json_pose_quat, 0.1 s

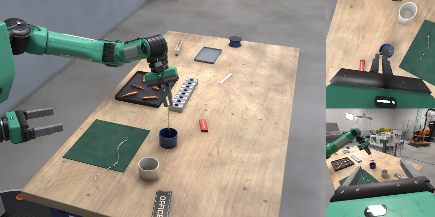R 546 -92 290, 60 80 -7, 80 -58 16, 110. L 708 311 169, 38 -20 -90, -88 -38 -28, 10. Camera 1217 -751 899, -38 75 -54, 89 45 1
{"right": {"position": [0.546, -0.092, 0.290], "rotation": [0.256, -0.627, -0.378, -0.631], "gripper": 0.110}, "left": {"position": [0.708, 0.311, 0.169], "rotation": [0.025, -0.802, 0.555, -0.219], "gripper": 0.010}}

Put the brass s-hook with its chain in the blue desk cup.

{"right": {"rotation": [0.256, -0.626, -0.378, -0.632]}, "left": {"position": [0.710, 0.306, 0.120], "rotation": [-0.017, -0.840, 0.512, -0.180], "gripper": 0.008}}
